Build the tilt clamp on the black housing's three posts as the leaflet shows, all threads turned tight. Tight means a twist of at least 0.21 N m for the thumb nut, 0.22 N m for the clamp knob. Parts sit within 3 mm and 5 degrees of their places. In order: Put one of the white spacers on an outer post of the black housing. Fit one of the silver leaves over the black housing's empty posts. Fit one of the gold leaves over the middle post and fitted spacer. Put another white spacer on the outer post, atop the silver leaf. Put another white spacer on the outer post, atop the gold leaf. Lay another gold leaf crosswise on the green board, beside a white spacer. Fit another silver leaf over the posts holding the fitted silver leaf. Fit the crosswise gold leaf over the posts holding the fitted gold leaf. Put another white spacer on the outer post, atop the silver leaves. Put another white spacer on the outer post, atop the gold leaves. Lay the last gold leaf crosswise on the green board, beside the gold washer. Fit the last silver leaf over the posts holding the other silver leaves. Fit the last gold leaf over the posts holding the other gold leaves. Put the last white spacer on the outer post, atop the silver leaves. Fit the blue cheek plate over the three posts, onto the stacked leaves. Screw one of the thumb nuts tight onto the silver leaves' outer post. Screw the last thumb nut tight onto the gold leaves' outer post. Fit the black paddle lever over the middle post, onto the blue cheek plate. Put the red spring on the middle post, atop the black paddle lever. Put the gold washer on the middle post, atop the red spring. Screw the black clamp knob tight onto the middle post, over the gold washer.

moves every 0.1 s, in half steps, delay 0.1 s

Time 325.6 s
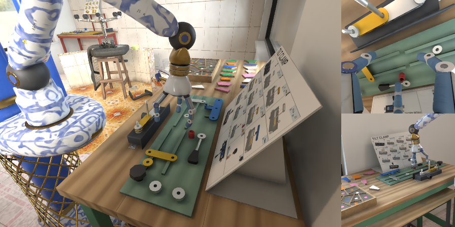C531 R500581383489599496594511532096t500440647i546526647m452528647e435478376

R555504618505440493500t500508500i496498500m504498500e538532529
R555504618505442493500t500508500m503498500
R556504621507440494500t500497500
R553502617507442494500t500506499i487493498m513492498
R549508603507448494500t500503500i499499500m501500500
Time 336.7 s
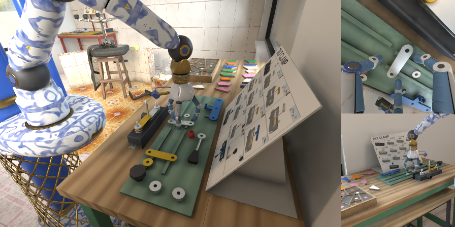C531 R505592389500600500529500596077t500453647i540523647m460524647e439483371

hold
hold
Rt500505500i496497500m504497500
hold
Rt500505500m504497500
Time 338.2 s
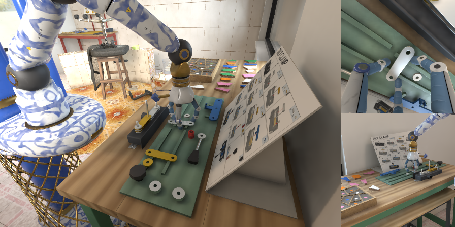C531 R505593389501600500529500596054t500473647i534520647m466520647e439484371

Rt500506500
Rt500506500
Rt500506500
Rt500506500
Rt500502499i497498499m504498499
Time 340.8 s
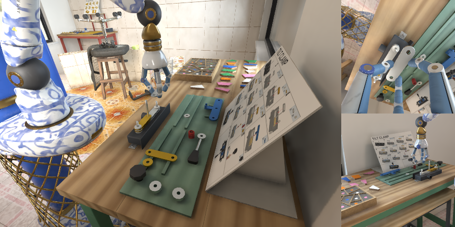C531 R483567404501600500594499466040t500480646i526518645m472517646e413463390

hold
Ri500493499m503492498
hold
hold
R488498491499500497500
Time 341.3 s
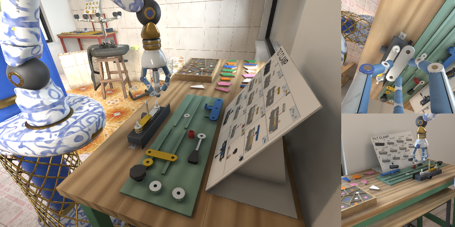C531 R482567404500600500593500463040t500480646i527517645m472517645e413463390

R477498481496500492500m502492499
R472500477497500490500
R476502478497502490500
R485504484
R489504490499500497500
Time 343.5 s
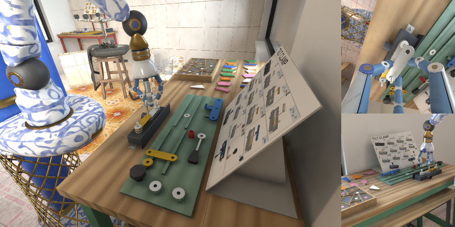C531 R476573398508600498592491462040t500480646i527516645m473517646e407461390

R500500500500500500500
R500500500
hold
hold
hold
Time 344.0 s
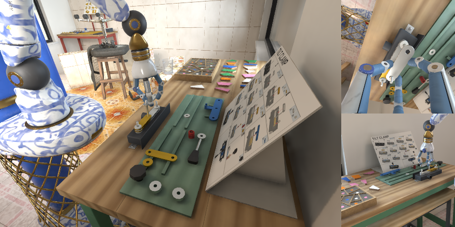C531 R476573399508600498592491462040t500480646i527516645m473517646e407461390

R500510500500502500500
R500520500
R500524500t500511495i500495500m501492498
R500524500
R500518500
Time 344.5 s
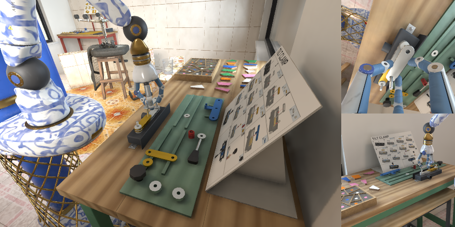C531 R476578398508600497592492462040t500480646i527517646m472517646e411462390

R500512500
R500506500
hold
hold
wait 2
R500510500
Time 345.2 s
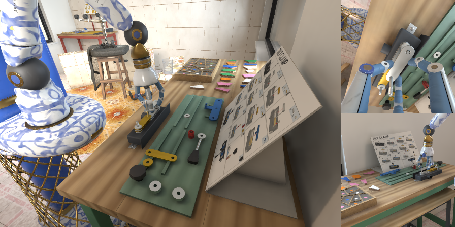C531 R476580399508600497592491462040t500480646i527517646m472517645e412463390

R498518499
R500516500
R500510500
R500508500
R500506500
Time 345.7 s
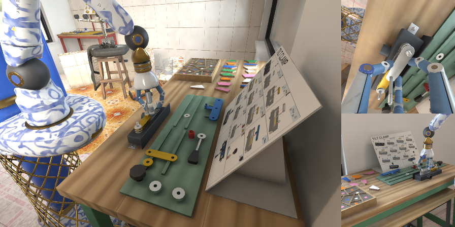C531 R476584398508600497592491462040t500480646i527517646m472517645e414463390

hold
R498500499
hold
R500500500
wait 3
Rt500506498i500497500m501496500
Rt500499500i499500500m501500500
Ri501500500m499500500
Rt500499500i502501500m498501500
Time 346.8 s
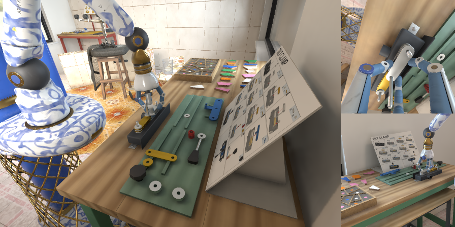C531 R476584398508600497592491461041t500479647i527518646m472518646e415464390

Rt500498500i503501500m497501500
Rt500498500i504501500m497501500
Rt500488499i508503500m492503500
Rt500486500m494503501
Ri504501501m496501501
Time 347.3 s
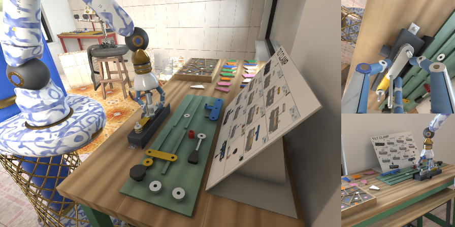C531 R476584398508600497592491461054t500471647i533520646m467520646e415464390

Ri500499500m500500501
R501490498t500493500i503501500m496502500
R501474498t500489500i508505500m492505500
R510472478500484500500t500485500i512507500m487507500
R528482442501458503500i509505500m491505500
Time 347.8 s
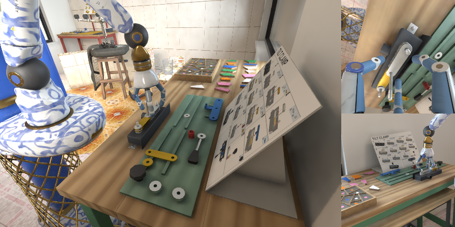C531 R477581398508600498592491463074t500456647i539523647m460523647e413463390

R543496411500434504500m496502500
R548504392500416506500
R545506384498406506500e537532418
R533508382499402504500e527534416
R517508391497402503500e514530426
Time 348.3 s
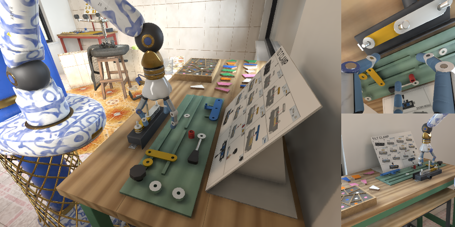C531 R488581372504600502595496532090t500447647i546526646m454527647e419468375

R499508397497400503500
R489512413495412502500
R486520429495424502500
R489520455496450500500
R495518479498476499500
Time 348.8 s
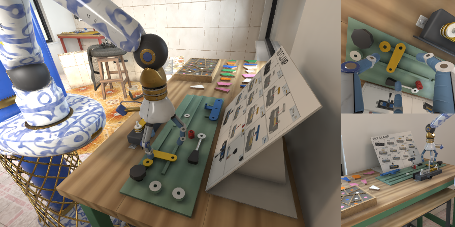C531 R487585348500600501543499590090t500447647i546526646m454527647e420475358

R499512497
hold
hold
hold
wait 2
R503516499
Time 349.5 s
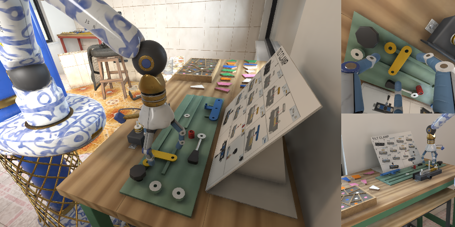C531 R486587347500600500538500593090t500447647i546526646m454527647e421476356

R505530498
R504532500
R500526500
R498516499
R500506500
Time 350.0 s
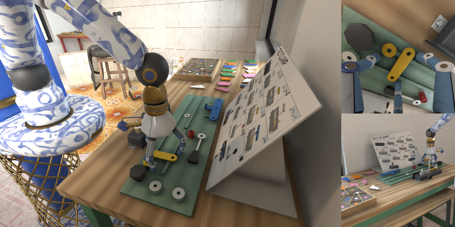C531 R487593347500600500538500593090t500447647i546526646m454527647e424479354

hold
Rt500503500i497499500m502498500
R500500500499500502500t500505500i495498500m504498500
hold
Rt500505500i496497500m504498500
Rt500505500i496497500m504498500
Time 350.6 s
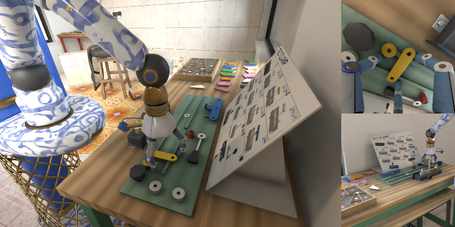C531 R487593347500600500538500593083t500452647i542524646m455526647e424479354

Rt500505500i496497500m504497500
Rt500505500i496498500m504497500
Rt500505500i500501500m504497500
Rt500505500i500501500m504498500
Rt500505500m504498500
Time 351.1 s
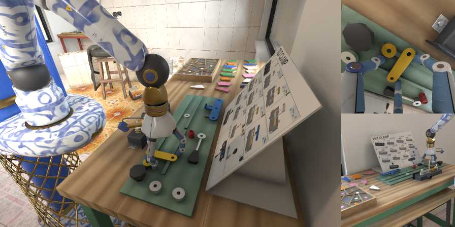C531 R487593347500600500538500593074t500459647i540523647m457524647e424479354

Rt500505500m504498500
Rt500505500m504498500
Rt500506500m504498500
Rt500506500m504498500
Rt500506500m504498500
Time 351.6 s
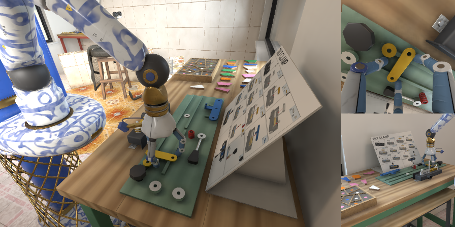C531 R487593347500600500538500593068t500467647i540523647m459523647e424479354

Rt500506500m501500500
Rt500506500m499500500
Rt500505500
Rt500505500
Rt500505500
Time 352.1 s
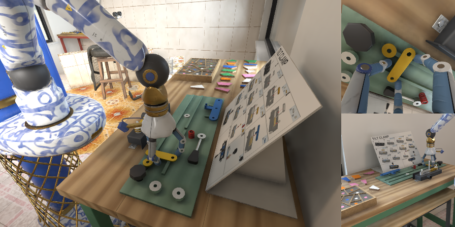C531 R487593347500600500538500593062t500476647i540523647m459523647e424479354

Rt500505500
Rt500505500
Rt500505500
Rt500505500
Rt500506500
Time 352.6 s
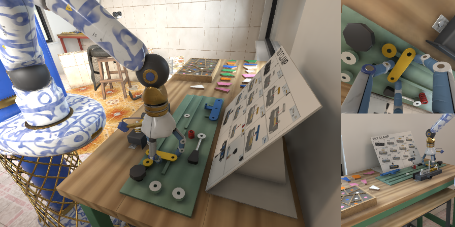C531 R487593346500600500538500593057t500483647i540523647m459523647e424479354

Rt500506499
Rt500503499i497498500m503498500
Rt500505497i492495499m508495499
Rt500508495i488492498m513492498
Ri488492498
Rt500508496
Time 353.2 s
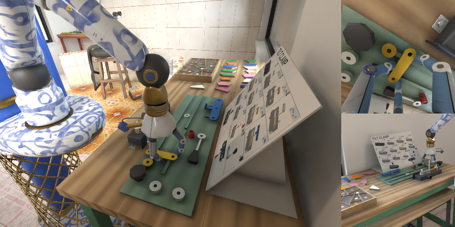C531 R487593347500600500538500593053t500486646i538523646m461523646e424479354

hold
hold
R500486500
R499470504500506500500
R489456519500528500500
R477450539500554500500i496494499m508491498
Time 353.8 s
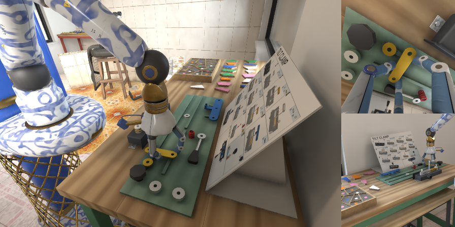C531 R487590347500600500540500592049t500486646i533522646m463524646e423478355

R467448554500576500500
R463448561500588500500
R461448566500594500500
R462450567500592500500i498494499m507490498
R463450565502592501500
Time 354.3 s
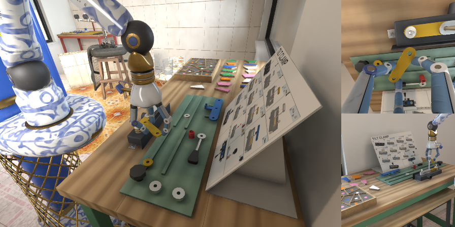C531 R478577361501600499590500544048t500486646i533521646m464523646e413466372

R462450563502592501500
R467456556501580503500
R475466544501562503500i498493499m506490498
R487480525502538501500
R493488512500518500500
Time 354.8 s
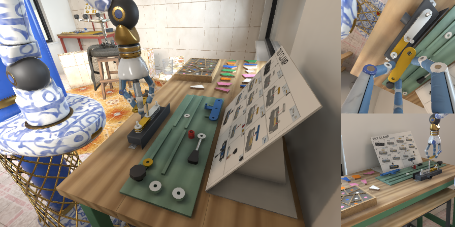C531 R470565377500600500596500471048t500485646i533521646m463522646e401459385

R496496505500506500500
Ri499493499
hold
hold
hold
R500510511497504490500
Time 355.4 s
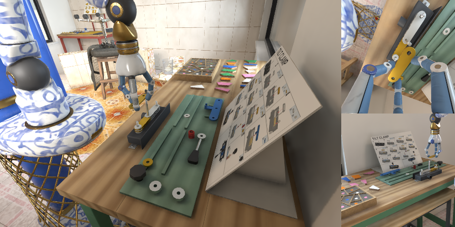C531 R469563378500600500593500463049t500484647i533520646m463521646e399459386

R499520521494506481500i500494499m505491498
R498518518494504483500
R498512510497502490500
R501508503
R502506501
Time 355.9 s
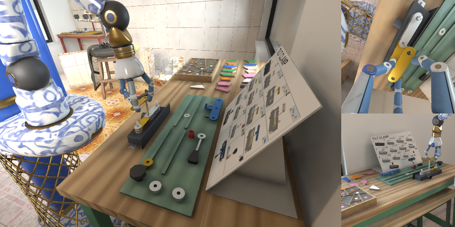C531 R469567381511599496591488460049t500484647i534520646m463521646e395458389

R500508500
R500508500t499509496i500493499
R498504499
hold
R500500500
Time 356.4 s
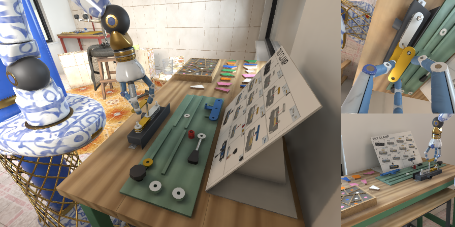C531 R469569382511599496591488460049t500484647i534520646m463521646e396458388

hold
hold
hold
R498508499498502499500
R497518501
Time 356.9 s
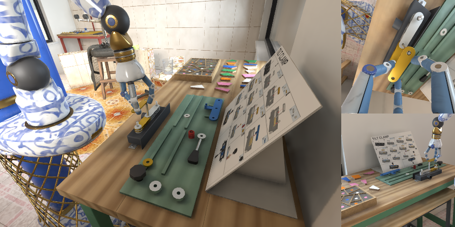C531 R469569382511599496591488460049t500484647i534519646m463521646e397458388

R497518501500502500500
R499512502
R500506500
hold
R498500499
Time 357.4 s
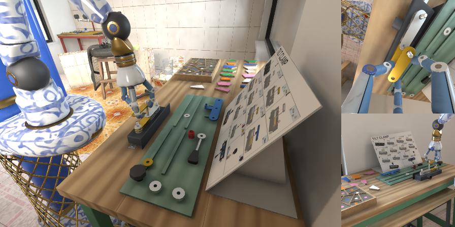C531 R469573382511599496590488458049t500484647i534520646m463521646e399459387

hold
hold
R499510502
R499520502
R500524500
R500524500t499510496i501493500m506493499
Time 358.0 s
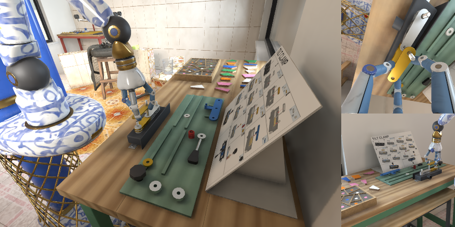C531 R469576382511599496590488458049t500484647i534520646m463520646e400459387

R500518500
R500512500
R500506500
hold
hold
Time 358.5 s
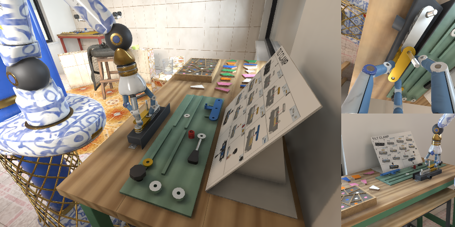C531 R469580382511599496590488458049t500484647i535520646m463521646e404460385

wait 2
R497510501
R497518501
R500516500
R500510500
hold
